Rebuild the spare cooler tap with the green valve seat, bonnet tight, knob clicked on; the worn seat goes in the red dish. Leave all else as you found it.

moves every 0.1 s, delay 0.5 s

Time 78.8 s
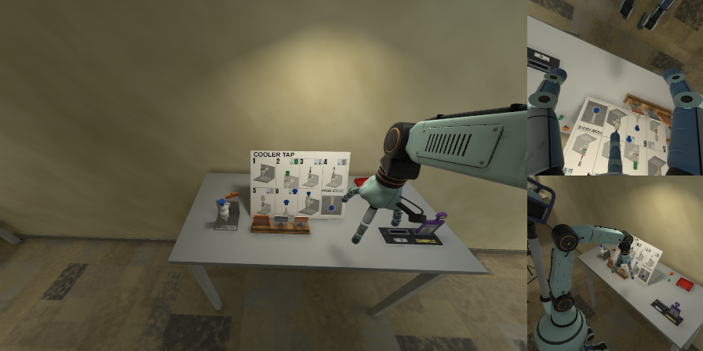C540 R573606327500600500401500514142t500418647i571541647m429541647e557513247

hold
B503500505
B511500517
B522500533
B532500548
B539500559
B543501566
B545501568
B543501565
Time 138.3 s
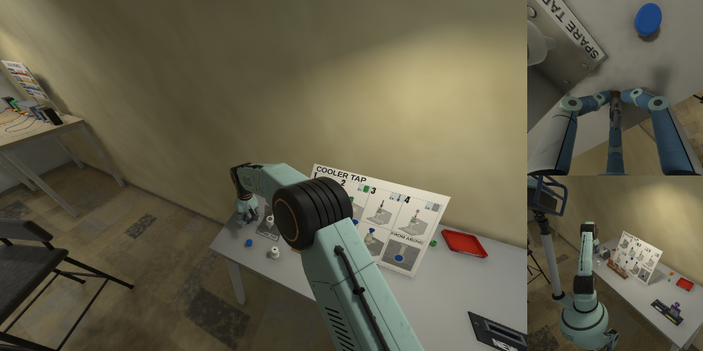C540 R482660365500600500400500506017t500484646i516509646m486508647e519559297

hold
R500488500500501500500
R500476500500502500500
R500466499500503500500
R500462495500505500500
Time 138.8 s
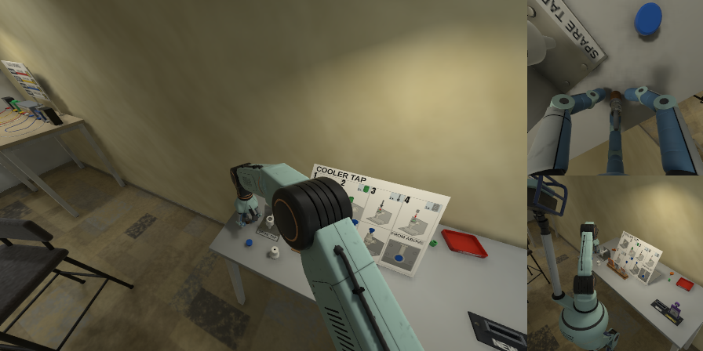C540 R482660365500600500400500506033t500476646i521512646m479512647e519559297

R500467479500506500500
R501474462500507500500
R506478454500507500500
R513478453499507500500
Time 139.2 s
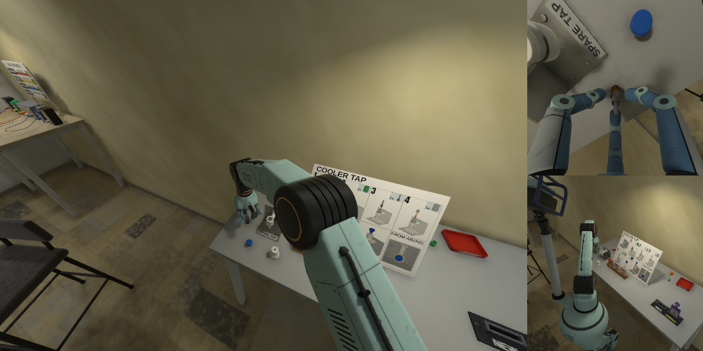C540 R482653365500600500400500508033t500476646i521512646m479512647e520557295

R520479455499508499500
R525481457499508499500
R531484459499507500500
R536485462499507500500
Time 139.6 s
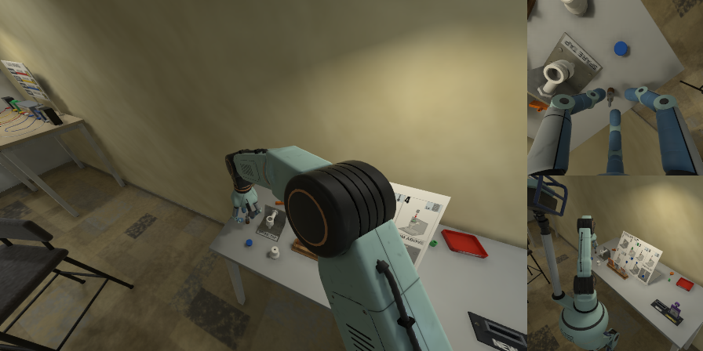C540 R482639354500600501402500518033t500476646i521512646m479512647e523544287

R540486465499507499500
R542488468499508499500
R545490471498508500500
R547491474499507500500
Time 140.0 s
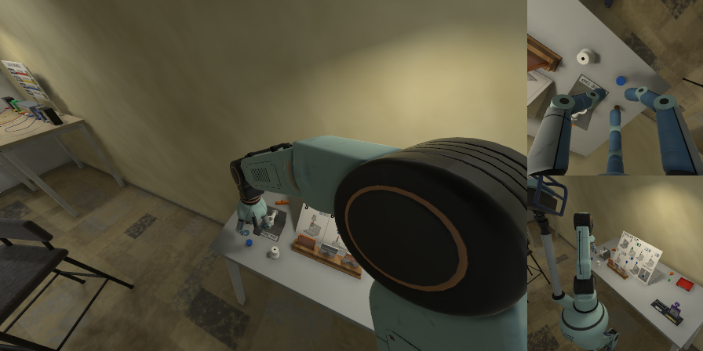C540 R491631334500600501404500529033t500476646i521512646m479512647e531527271

R548492476499507499500
R549494478499507499500
R551495480499508499500
R552496482499508499500
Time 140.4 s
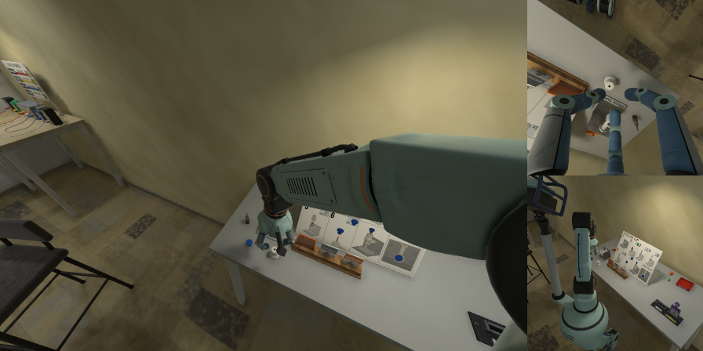C540 R509625319500600501408499540033t500476646i521512646m479512647e543517255

R552497484500508499500
R553497486500507499500
R553498488499507499500
R553500490499508498500
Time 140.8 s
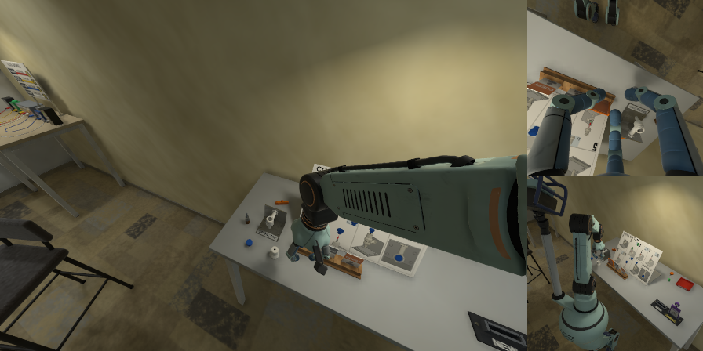C540 R531622309499600500413499550033t500476646i521512646m479512647e552512241

R555501492500508498500
R555501493500507499500
R556501495499507499500
R556502497499507498500
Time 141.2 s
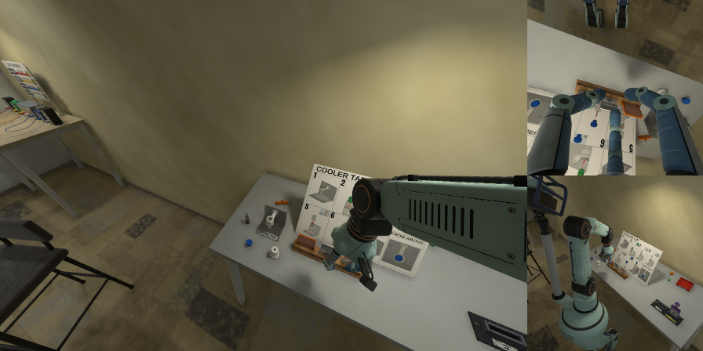C540 R554620302499600501419498559033t500476646i521512646m479512647e554510230

R555504499500508498500
R555505500500508499500
R556506503500507499500
R556507505500507498500
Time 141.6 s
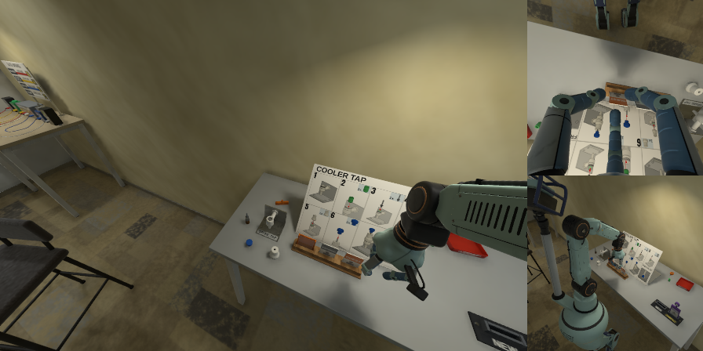C540 R577620299499600500427499568033t500476646i521512646m479512647e553510229

R555508507500508498500
R555509509500508499500
R554511512500507499500
R553512515500507499500
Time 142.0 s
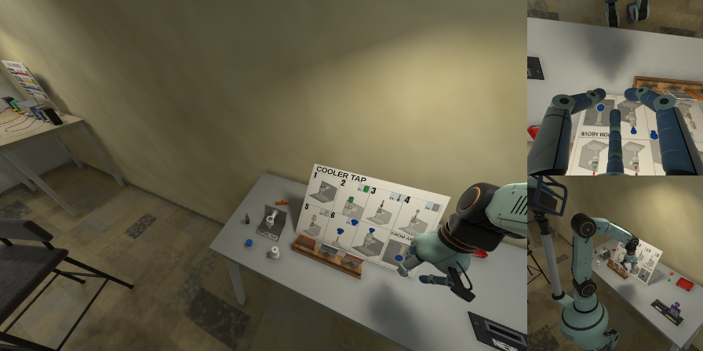C540 R601622298499600500435499576033t500476646i521512646m479512647e557511238

R551513518500508499500
R550515521500508499500
R547517525500507499500
R544519529500507499500
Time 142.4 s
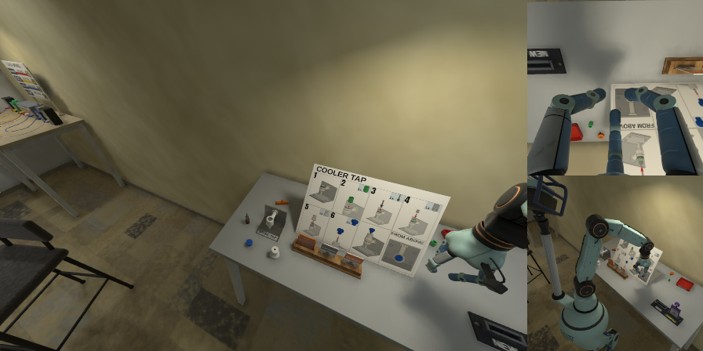C540 R625625302499600500444499583033t500476646i521512646m479512647e569516249

R539521534501507499500
R535522537501508499500
R528522539500507499500
R521523540500506499500
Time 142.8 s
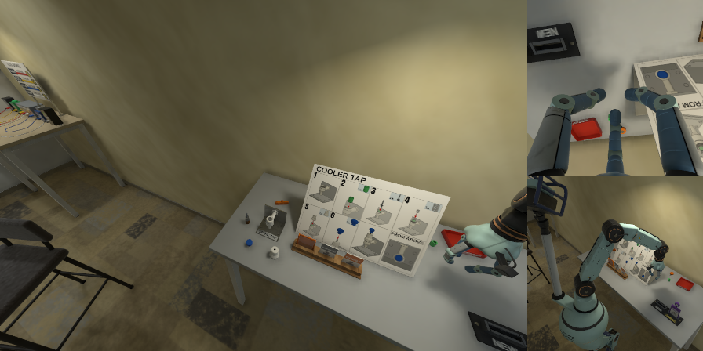C540 R646631310499600500454500589033t500476646i521512646m479512647e586525260

R513522534501506499500
R508520525501505499500
R504518515
R502516505501501499500
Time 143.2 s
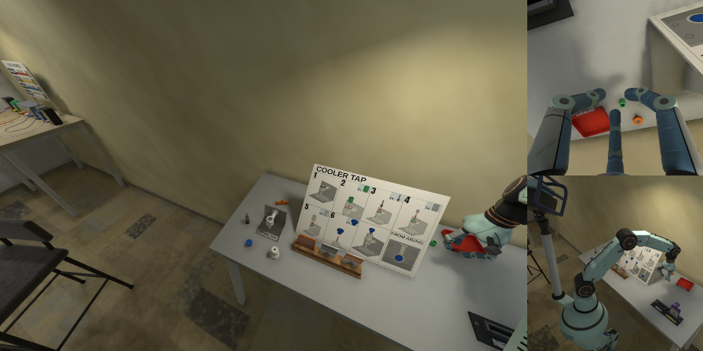C540 R662640325499600499465500594033t500476646i521512646m479512647e600541272

R501510500
hold
hold
hold
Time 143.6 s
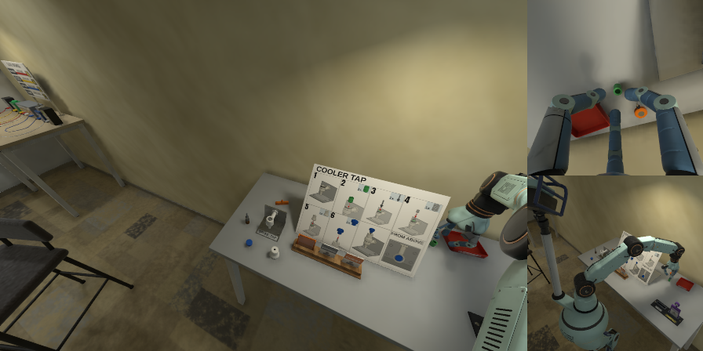C540 R667649338499600499472501596033t500476646i521512646m479512647e607557281

hold
hold
hold
R500507502
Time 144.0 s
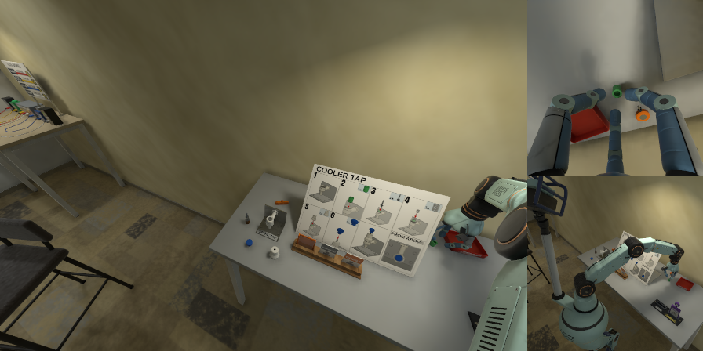C540 R667652339500600500473500596033t500476646i521512646m479512647e608560282

R499515504
R499517503
R500514501
R500509500
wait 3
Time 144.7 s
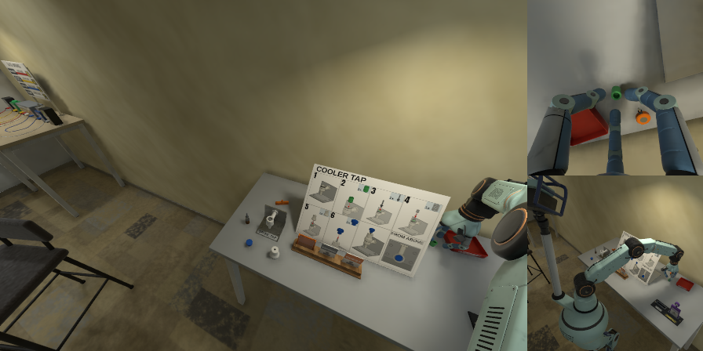C540 R667656340500600500473500596033t500476646i521512646m479512647e609562283

Rt500504500i497498500m504497500
hold
Rt500504500i497498500m504497500
Rt500504500i496498500m504498500
Rt500504500m504498500
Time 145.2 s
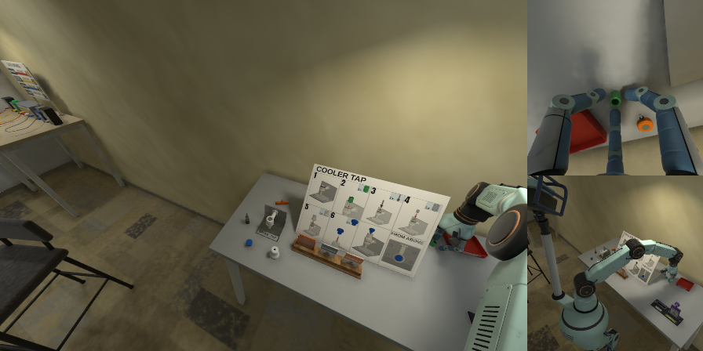C540 R667660340500600500473500596033t500476646i521512646m479512647e609564284

Rt500504500i496498500m504498500
Rt500504500i496498500m505497500
Rt500504500i496498500m505497500
Rt500501500i500499500m501500500
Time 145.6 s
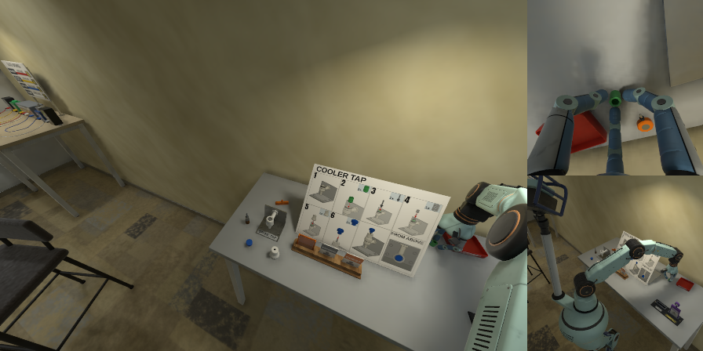C540 R667659340500600500473500596024t500480646i518510646m483510647e609564284

Rt500503498i496498498m505497497
Rt500506496i492495495m509495494
Rt500508496i489494494m511493493
Rm510494494
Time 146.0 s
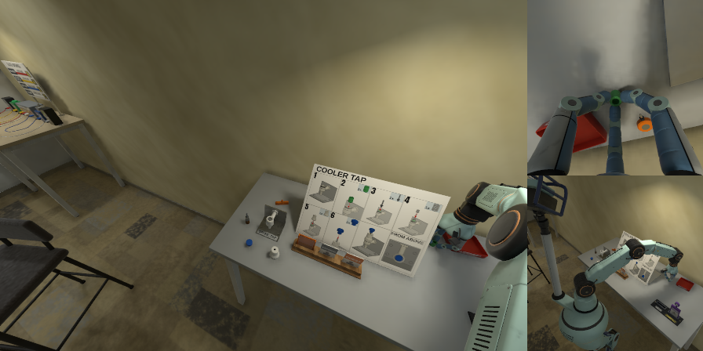C540 R667659340500600500473500596016t500484647i515509647m487508647e609564284

Rm509495495
hold
hold
R500488498500499500500
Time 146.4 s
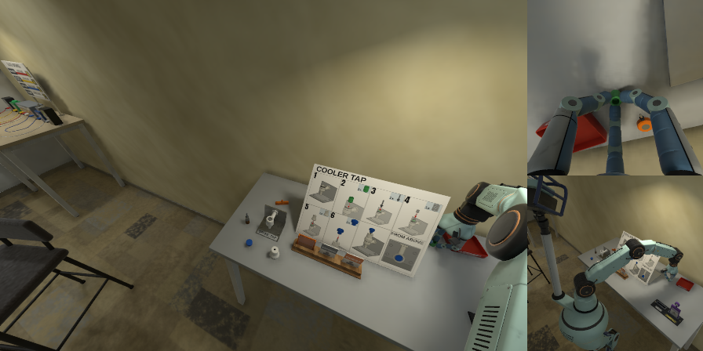C540 R667659340500600500473500596013t500485646i514508646m488507646e609563284

R499475496500498500500
R498466491500496500500
R497460487500494500500
R495455484500493500500
R493451483500493501500
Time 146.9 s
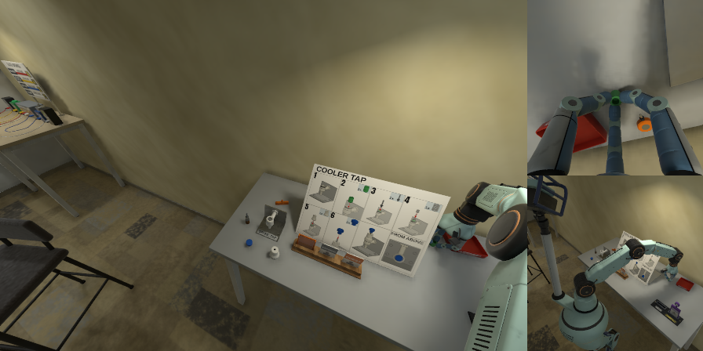C540 R667659340500600500473500596013t500486646i514508646m489506646e609564284

R490450483499493501500
R487449484499492500500
R482451485499492500500
R478453486500492500500i490493495m509497496
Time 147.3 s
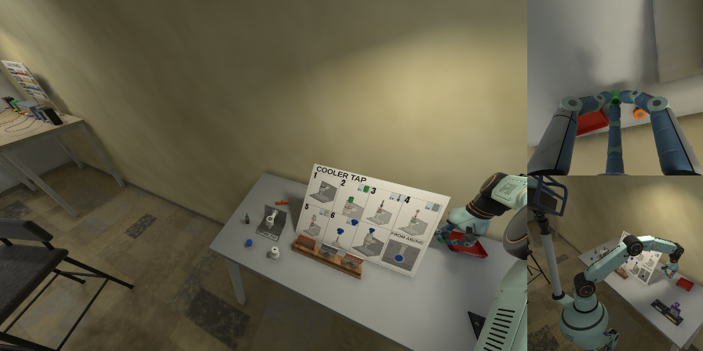C540 R666645336501600500467500594013t500486646i514508646m489506646e606554279

R472455488500492501500
R467459490499492501500
R461466494499492500500
R454472498499492500500
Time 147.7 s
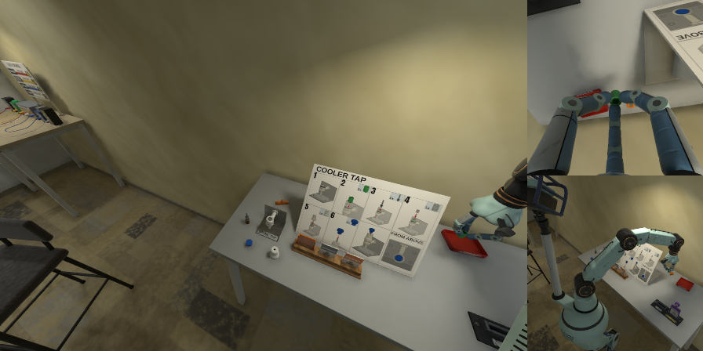C540 R662623329500600500456500590013t500486646i514508646m489506646e599540272

R450480501499492501500i489495494m508494496
R448488504500492501500
R447496507500492501500
R447501510499492501500
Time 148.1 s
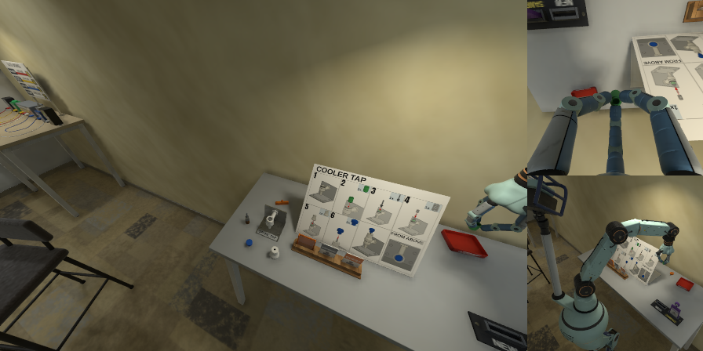C540 R650604323500600501446500584013t500486646i514507646m489507646e587528264

R447506512499492501500
R447510512500492501500
R449512512500492501500
R450514513500492501500
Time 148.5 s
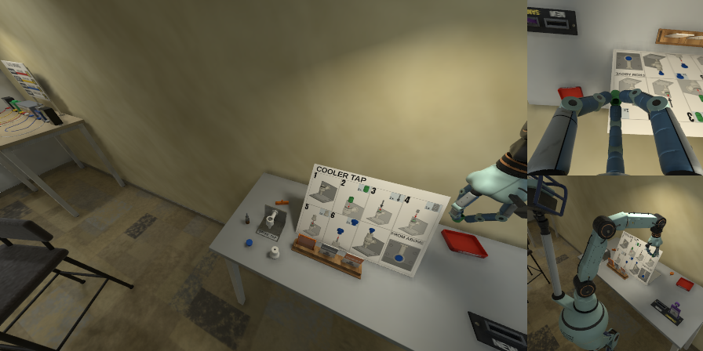C540 R629594323501600501436500577013t500486646i514507646m489507646e573519256

R451516515500492501500
R451517515500492501500
R452518515501492501500
R452519514501492501500
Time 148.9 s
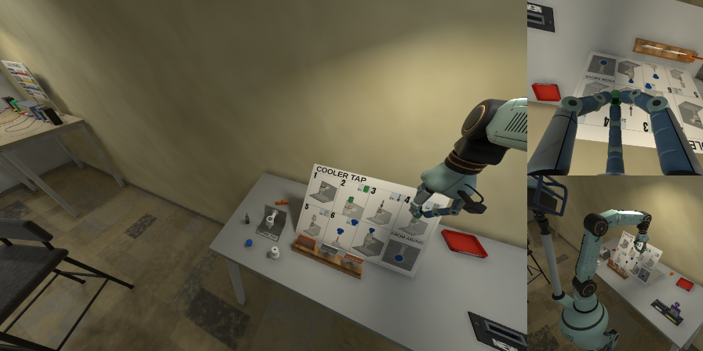C540 R605597328501600500427501568013t500486646i514507646m489507646e564516252

R453519515500492501500
R453520516500492501500
R452521516500492501500
R452520515500493501500
